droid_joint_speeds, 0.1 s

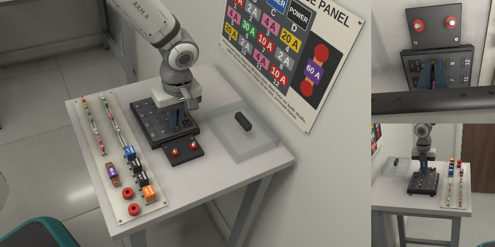R joints 24 39 105 0 36 85, 548 -212 38, 0 0 -100, -95 33 0, 4. Torso joints 485. Camera 153 -598 626, 51 46 -73, 70 -71 5

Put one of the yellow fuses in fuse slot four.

[0.00, 0.01, -0.01, 0.00, 0.00, 0.00, 0.86, 0.001]
